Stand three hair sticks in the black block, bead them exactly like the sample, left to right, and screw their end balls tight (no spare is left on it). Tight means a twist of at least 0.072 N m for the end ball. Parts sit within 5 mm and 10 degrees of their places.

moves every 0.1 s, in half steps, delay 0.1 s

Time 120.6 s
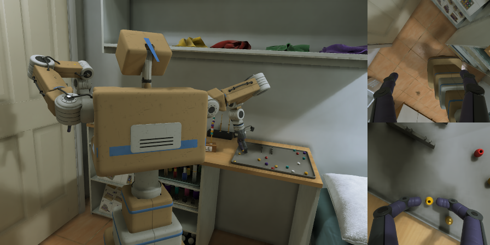C515 R595634592529596503510500401022t500481630i500519631e591532552 L376601562500600500592500540126t500575646i500426647e351524515

Rt500503500i500495500
Ri500495500
Rt500503500i500495500
Rt500503500i500498500
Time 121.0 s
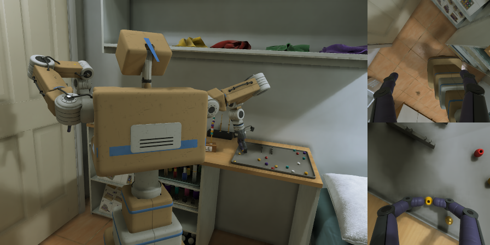C515 R594634592529596503510500401013t500484630i500514631e591532552 L376601562500600500592500540126t500575646i500426647e351524515

Rt500500499i500498498
R500498497t500502498i500495497
Rt500503497i500492495
Ri500493497
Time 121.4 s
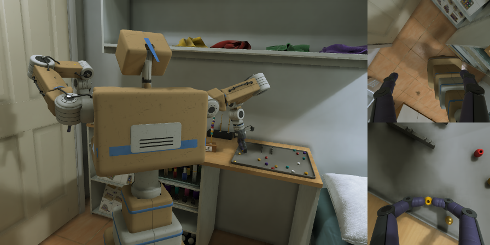C515 R595634592529596503510500401011t500485629i500512630e591532552 L376601562500600500592500540126t500575646i500426647e351524515

Rt500504498
Ri500493497
Rt500505498
hold
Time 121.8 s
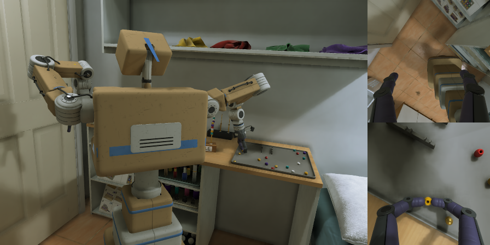C515 R595634592529596503510500401010t500485629i500512630e591532552 L376601562500600500592500540126t500575646i500426647e351524515

hold
hold
R500494497
R500490497
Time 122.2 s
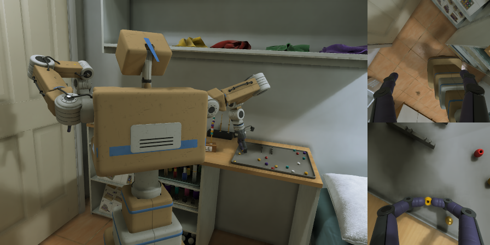C515 R595634592529596503510500401010t500485629i500512630e591532552 L376601562500600500592500540126t500575646i500426647e351524515

R499486499
R497480497
R499472499
R497462503500496500500
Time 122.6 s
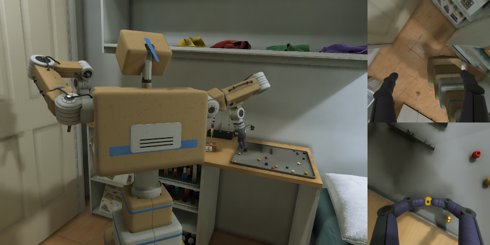C515 R594631592530595503510500401010t500485629i500512630e590529551 L376601562500600500592500540126t500575646i500426647e351524515

R490448525500478500500
R482438549500456500500
R475432568500438500500
R470436578500430500500
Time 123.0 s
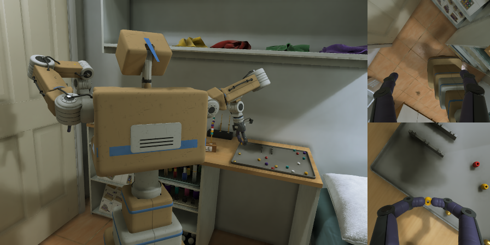C515 R592620599528595509531500405010t500485629i500512630e589524550 L376601562500600500592500540126t500575646i500426647e351524515

R468436585500426500500
R468436587500424500500
R468436585500424500500
R470438583500426500500
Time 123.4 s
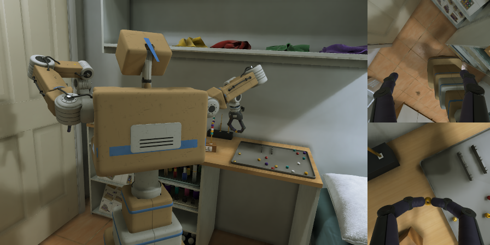C515 R585608618520596522575499434010t500485629i500512630e584520554 L376601562500600500592500540126t500575646i500426647e351524515

R467438586503424500500
R467440589503424500500
R468446587501424501500
R466456592501424501500
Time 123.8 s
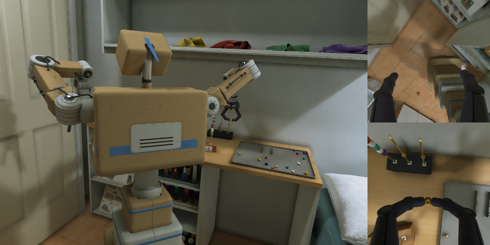C515 R578596637506596528599499483010t500485629i500512630e575515564 L376601562500600500592500540126t500575646i500426647e351524515

R468466593503426500500
R469476589503430500500
R475486562503448500500
R485494537503468500500
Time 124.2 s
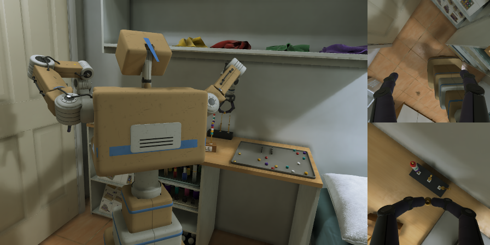C515 R571590656490596527594500534010t500485629i500512630e561519579 L376601562500600500592500540126t500575646i500426647e351524515

R493498517503484500500
R498502504e494508508
R499504499e497500503
R499504496e500502503
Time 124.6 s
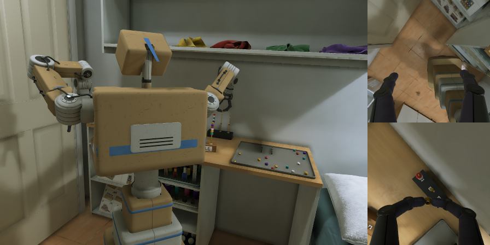C515 R569591660488596526590500544010t500485629i500512630e559520581 L376601562500600500592500540126t500575646i500426647e351524515

Re498504504
hold
hold
hold
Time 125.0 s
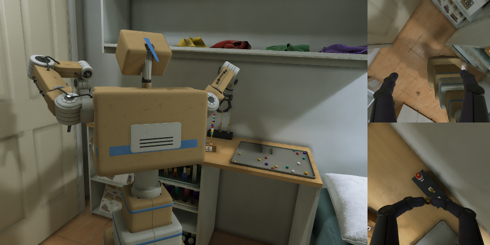C515 R569591660487596527590500543010t500485629i500512630e559520581 L376601562500600500592500540126t500575646i500426647e351524515

R500498503
R502500511
R505500517
R503500519
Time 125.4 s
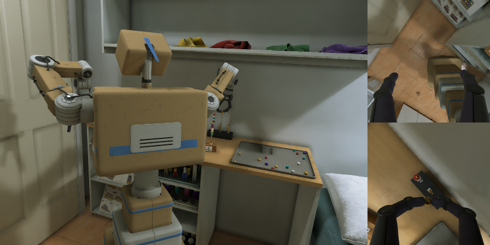C515 R570592662488596527590500543010t500485629i500512630e558523583 L376601562500600500592500540126t500575646i500426647e351524515

R502502514
R501504507
R501504501
R499502499
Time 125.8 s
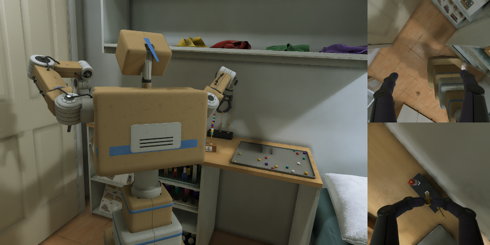C515 R571593665487596527590500543010t500485629i500512630e556527586 L376601562500600500592500540126t500575646i500426647e351524515

R497506497
R499510496
R499518496
R498526494
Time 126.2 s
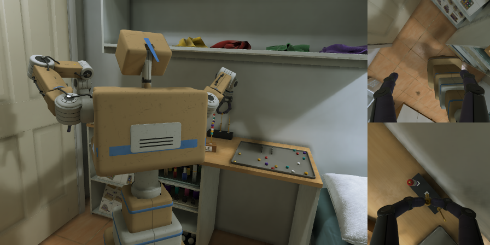C515 R570596665487596527590500543010t500485629i500512630e557528586 L376601562500600500592500540126t500575646i500426647e351524515

R498536491
R499544493
R499546493
R498540494
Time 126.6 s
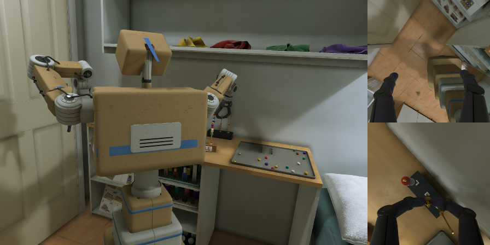C515 R570606665487596527590500543010t500485629i500512630e559531586 L376601562500600500592500540126t500575646i500426647e351524515

R499528493
R498514494
R498504494
hold
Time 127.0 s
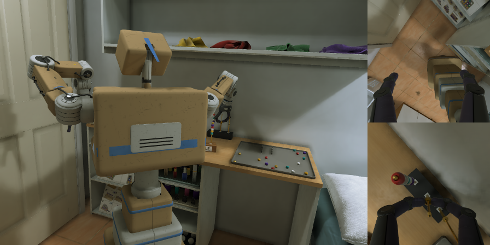C515 R570610664487595527590500543010t500485629i500512630e560532586 L376601562500600500592500540126t500575646i500426647e351524515

hold
hold
hold
R499498496
hold
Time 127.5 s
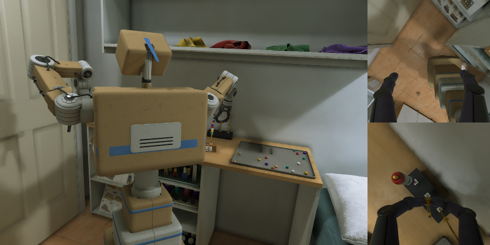C515 R570610664487595527590500543010t500485629i500512630e560532586 L376601562500600500592500540126t500575646i500426647e351524515

hold
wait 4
Rt500503499i500495498
Rt500501499i500498499
Rt500499500i500501500
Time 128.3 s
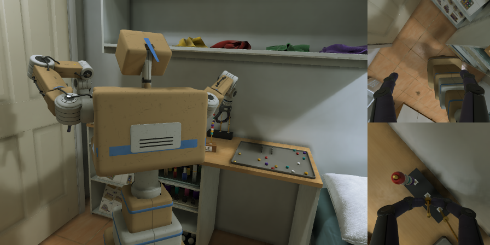C515 R570610664487595527590500543010t500485629i500512630e560532586 L376601562500600500592500540126t500575646i500426647e351524515

Rt500497500i500503500
Rt500494501i500505500
Rt500492501i500509500
Rt500496500i500507500
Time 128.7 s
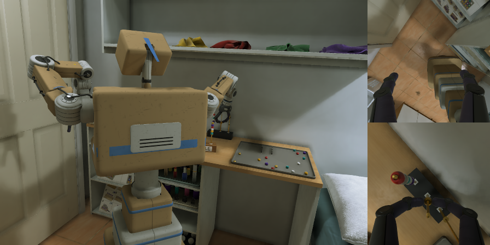C515 R570611664487596527590500543018t500481630i500515630e560532586 L376601562500600500592500540126t500575646i500426647e351524515

Rt500499500
hold
hold
R499492496
R499482496
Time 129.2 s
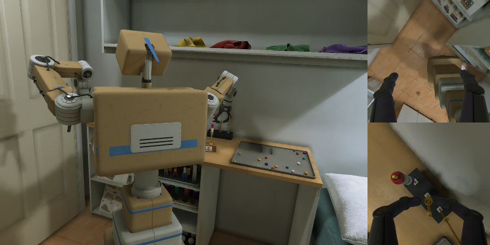C515 R570610664487595527590500543026t500478630i500521630e560532586 L376601562500600500592500540126t500575646i500426647e351524515

R499466496
R499438496
R502414490500502500500
R512412471500514500500
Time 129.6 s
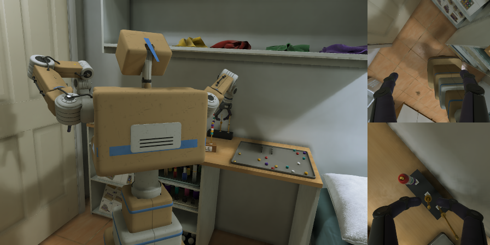C515 R570602664487595527590500543026t500478630i500521630e559527584 L376601562500600500592500540126t500575646i500426647e351524515

R523426450501530499500
R535454428501550499500
R543484410500566497500
R547506402500572497500
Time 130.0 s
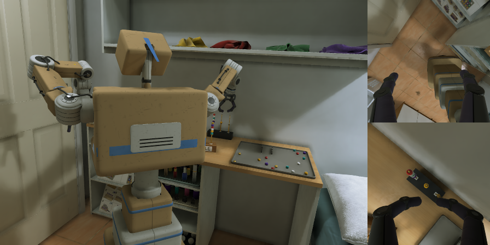C515 R576589654495595531598499518026t500478630i500521630e565513571 L376601561500600500592500540126t500575646i500426647e351524515

R550516399500572497500
R548524404500568497500
R548528404500568497500
R548532406500566497500
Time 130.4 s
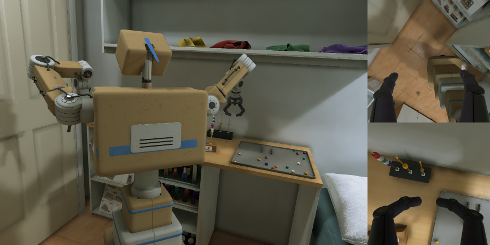C515 R587593634512594531595498469026t500478630i500521630e576511556 L376601561500600500592500540126t500575646i500426647e351524515

R546534408500566497500
R546534408500568497500
R545534409502568496500
R545534409502566496500e512504484
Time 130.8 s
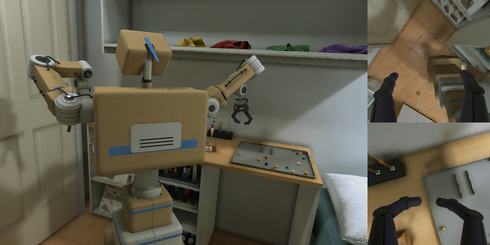C515 R598601615527594522569498428026t500478630i500521630e582513548 L376601562500600500592500540126t500575646i500426647e351524515

R546534408500566497500e511506488
R546534408500568497500
R545536409500568497500
R546534411502566496500
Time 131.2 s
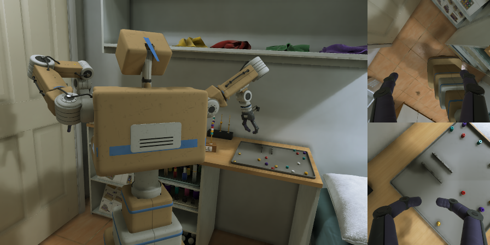C515 R608609596536593508527498404026t500478630i500521630e585515544 L376601561500600500592500540126t500575646i500426647e351524515

R546534411502566496500
R545538412503562497500
R543542416501558499500
R532544437501546499500
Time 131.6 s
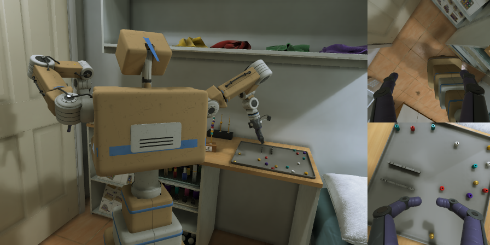C515 R618618577537592492481500402026t500478630i500521630e589518541 L376601562500600500592500540126t500575646i500426647e351524515

R518542460500532497500
R508532479500516497500
R502520493500506500500
R499508499
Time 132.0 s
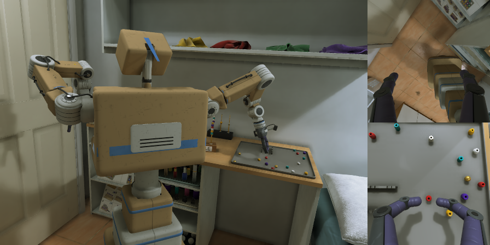C515 R622626570536592485461500408026t500478630i500521630e591523543 L376601562500600500592500540126t500575646i500426647e351524515

R497502497
hold
hold
hold
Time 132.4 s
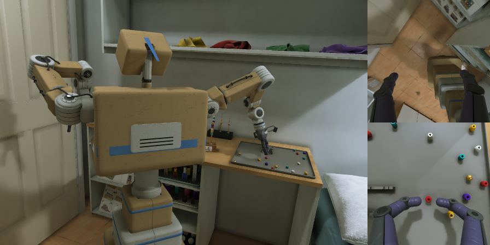C515 R622627570535592485461500408026t500478630i500521630e591523543 L376601562500600500592500540126t500575646i500426647e351524515

hold
R500504497
R500510497
R499516499
R499520499
R499520499
